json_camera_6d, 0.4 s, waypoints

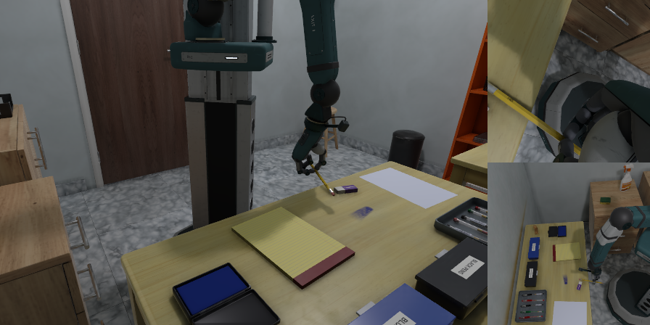R 212 27 914, 46 71 53, -87 48 11, 0, tips 18 37 106, 19 54 108, 7 44 67. Camera 399, 1 -92 -39
{"arm": {"position": [0.212, 0.027, 0.914], "rotation": [0.175, 0.511, -0.842, -0.870, 0.480, 0.111], "gripper": 0.000, "thumb": [0.018, 0.037, 0.106], "index": [0.019, 0.054, 0.108], "middle": [0.007, 0.044, 0.067]}}

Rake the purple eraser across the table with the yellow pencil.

{"arm": {"position": [0.207, 0.009, 0.904], "rotation": [0.149, 0.514, -0.845, -0.872, 0.471, 0.133], "gripper": 0.000, "thumb": [0.019, 0.038, 0.106], "index": [0.019, 0.051, 0.106], "middle": [0.007, 0.044, 0.067]}}
